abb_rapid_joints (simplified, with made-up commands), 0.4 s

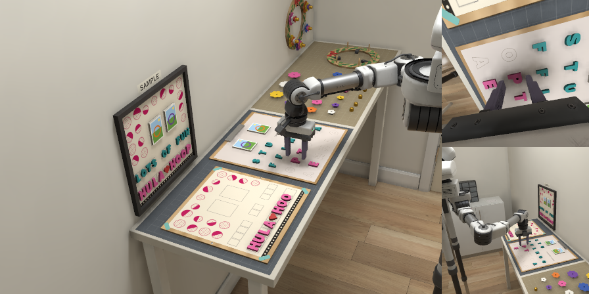R joints 79 81 -97 123 -101 89 -46, 622 -114 31, -1 -1 -100, 100 1 -1, 44. Torso joints 654. Base. Camera 135 1134 929, 44 -72 -54, -87 -48 -7
MoveAbsJ [78.9,80.9,-97.1,122.9,-101.5,89.4,-45.8], v10, fine, tool0;
g_MoveTo 43.6;
Set_torso [653.8];
Set_base [0.0,0.0,0.0];

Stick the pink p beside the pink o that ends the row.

MoveAbsJ [78.8,80.0,-99.1,122.2,-103.4,88.1,-46.0], v50, fine, tool0;
Set_base [-0.2,0.2,0.0];
